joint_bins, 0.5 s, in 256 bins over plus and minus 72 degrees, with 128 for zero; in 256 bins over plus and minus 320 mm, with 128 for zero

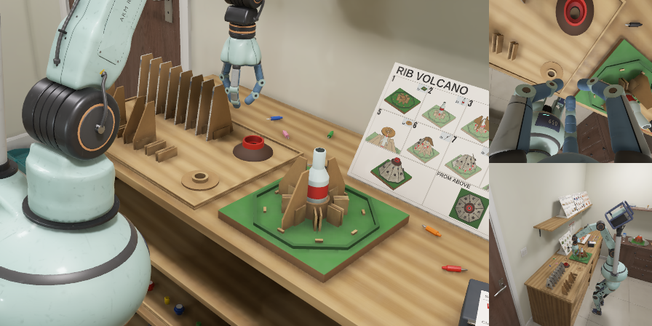R joints -12 20 102 -3 53 102, 450 94 1005, -5 -3 -100, 4 -100 2, 26, tips 0 -21 147, 18 11 146, -18 11 146. Torso joints 287. Base. Camera -453 -856 1567, 61 63 -49, 73 -69 3

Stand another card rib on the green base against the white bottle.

97 131 128 120 118 165 48 128 128 128 128 128 128 128 128 128 128 128 128 128
